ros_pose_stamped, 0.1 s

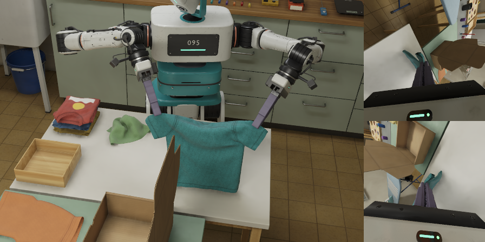R 560 -158 280, 58 29 -76, -79 -4 -61, 3. L 637 162 280, 39 -52 -76, 68 -40 62, 3. Base. Camera 1839 -202 1184, -80 8 -59, 7 100 3
right_pose: {position: {x: 0.5596, y: -0.1579, z: 0.2798}, orientation: {x: -0.711, y: 0.614, z: -0.131, w: 0.318}}
right_gripper: {position: 0.0025}
left_pose: {position: {x: 0.6366, y: 0.1616, z: 0.2805}, orientation: {x: 0.834, y: 0.431, z: 0.057, w: 0.341}}
left_gripper: {position: 0.0028}
base: {forward: 0.0000, left: 0.0000, turn_left: 0.000}

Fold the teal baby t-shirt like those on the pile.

right_pose: {position: {x: 0.5365, y: -0.1520, z: 0.2601}, orientation: {x: -0.720, y: 0.615, z: -0.124, w: 0.298}}
right_gripper: {position: 0.0045}
left_pose: {position: {x: 0.6134, y: 0.1669, z: 0.2608}, orientation: {x: 0.840, y: 0.434, z: 0.054, w: 0.320}}
left_gripper: {position: 0.0053}
